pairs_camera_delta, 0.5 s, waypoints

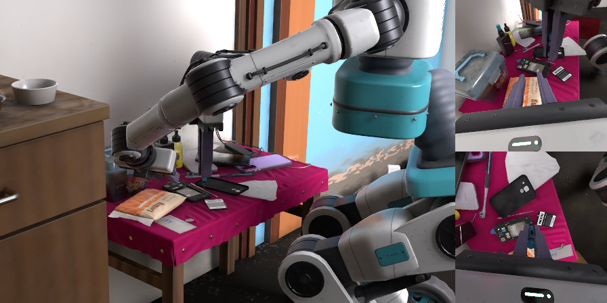R -54 46 1822, -2 94 33, 30 32 -90, 13. L -141 58 1763, 24 29 93, 95 12 -28, 30. Base. Camera 706, 2 -95 -32

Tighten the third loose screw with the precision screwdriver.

R: position x=+0 y=+4 z=+1 rotation rx=-2.0 ry=+62.4 rz=+21.7 grip=-13 | L: position x=+0 y=+0 z=+0
